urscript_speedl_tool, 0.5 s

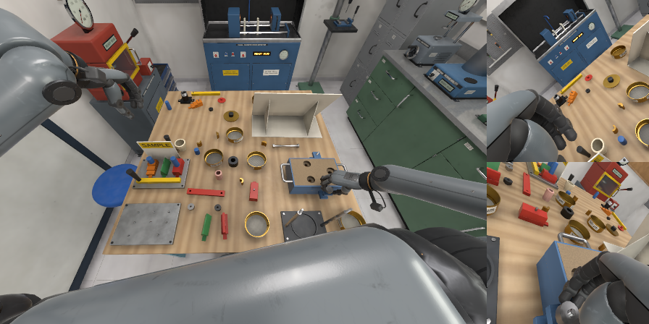R 360 627 271, -1 100 0, -78 -1 63, 24, tips 11 29 122, 25 67 124, 6 72 124, -13 41 58. L -309 297 374, 0 100 1, -6 1 -100, 26, tips 16 -25 124, 25 -68 124, 6 -68 125, -13 -40 67. Base. Head -11 57. Camera 1584, 0 84 55, 100 0 0

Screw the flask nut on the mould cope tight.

speedl(in_tool([0.000, 0.000, 0.000, 0.00, 0.00, 0.00]), a=5) # right
rq_move(158) # right
set_thumb([0.008, -0.018, 0.002]) # right
set_index([0.001, 0.015, 0.003]) # right
set_middle([0.000, -0.001, 0.000]) # right
set_ring([0.000, -0.003, 0.015]) # right
speedl(in_tool([0.000, 0.000, 0.000, 0.00, 0.00, 0.00]), a=5) # left
rq_move(185) # left
set_thumb([0.000, 0.000, 0.000]) # left
set_index([0.000, 0.000, 0.000]) # left
set_middle([0.000, 0.000, 0.000]) # left
set_ring([0.000, 0.000, 0.000]) # left
set_base([0.000, 0.000, 0.000])
set_head([0.00, 0.00])
